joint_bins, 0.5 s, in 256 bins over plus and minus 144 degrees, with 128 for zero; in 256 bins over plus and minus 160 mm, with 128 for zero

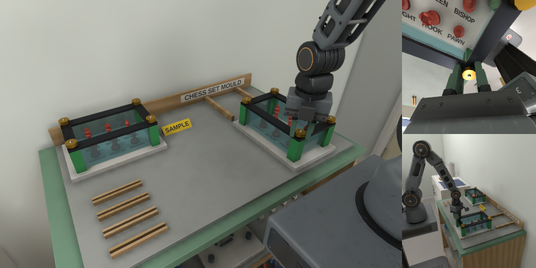R joints 14 15 141 0 24 39, 337 -69 120, 0 0 -100, -79 -62 0, 26. Torso joints 523. Base. Camera 11 418 495, 70 -41 -58, -52 -86 -1

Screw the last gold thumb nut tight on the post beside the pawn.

128 128 128 128 128 138 55 128 128 128 128
